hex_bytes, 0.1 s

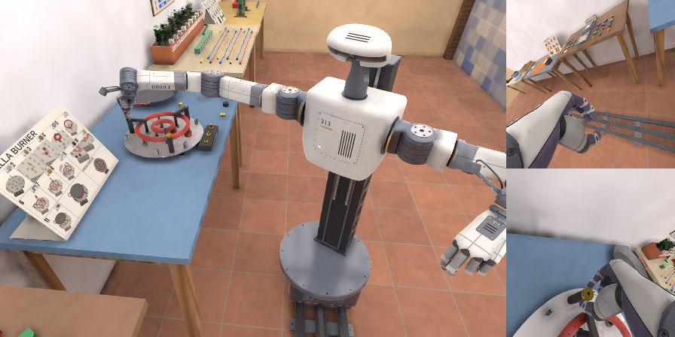R -557 703 1254, 1 100 0, -63 1 78, 13, tips 17 27 125, 15 67 125, 7 43 71, -10 40 63, -21 39 56. L 431 596 412, -1 100 1, 83 0 55, 25, tips 15 -27 124, 24 -67 126, 7 -67 126, -10 -40 66, -21 -40 60. Base. Camera 819, 0 63 78, 100 1 0

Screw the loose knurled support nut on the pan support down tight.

800800800800800800D167B380D8008447F7800800800800800800800800800800800800800800800800BDF800800800800800800800800800800800800800800800800800800
